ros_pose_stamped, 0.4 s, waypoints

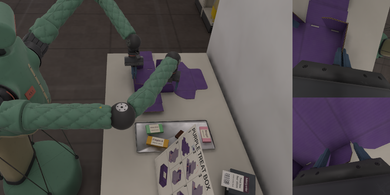R 842 260 35, 0 0 -100, 99 -13 0, 75. L 628 295 69, 7 -41 -91, -99 -17 0, 3. Base. Camera 727 -914 1103, -1 71 -71, 100 6 5
right_pose: {position: {x: 0.8418, y: 0.2599, z: 0.0350}, orientation: {x: -0.752, y: -0.659, z: 0.000, w: 0.000}}
right_gripper: {position: 0.0751}
left_pose: {position: {x: 0.6283, y: 0.2949, z: 0.0690}, orientation: {x: 0.747, y: -0.631, z: 0.162, w: 0.135}}
left_gripper: {position: 0.0026}
base: {forward: 0.0000, left: 0.0000, turn_left: 0.000}

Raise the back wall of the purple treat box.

right_pose: {position: {x: 0.8313, y: 0.2576, z: 0.0359}, orientation: {x: -0.752, y: -0.659, z: 0.001, w: 0.000}}
left_pose: {position: {x: 0.6280, y: 0.2947, z: 0.0614}, orientation: {x: 0.745, y: -0.634, z: 0.157, w: 0.133}}
left_gripper: {position: 0.0000}
base: {forward: 0.0001, left: -0.0001, turn_left: -0.001}
